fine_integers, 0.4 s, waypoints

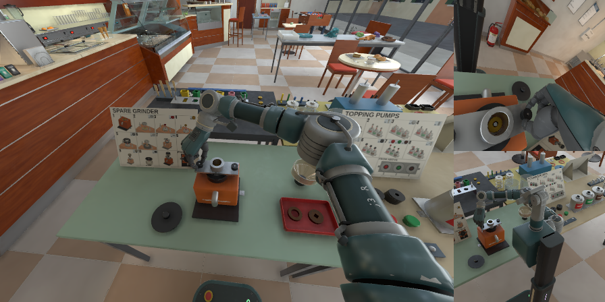R 480 145 200, 0 -1 -100, -76 65 0, 9, tips 13 30 124, 17 63 125, 6 44 65, -10 41 58, -22 41 52. Base. Head 6 46. Camera 135 6 636, 69 7 -72, 10 -99 0
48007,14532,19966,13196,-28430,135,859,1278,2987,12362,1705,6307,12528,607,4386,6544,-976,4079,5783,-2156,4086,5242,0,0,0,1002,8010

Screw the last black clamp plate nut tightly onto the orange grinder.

48052,14412,20039,432,-31306,45,0,1958,6028,11139,2124,3198,11062,608,4487,6295,-1069,4207,5600,-2146,4140,5104,2,0,-1,1002,8005
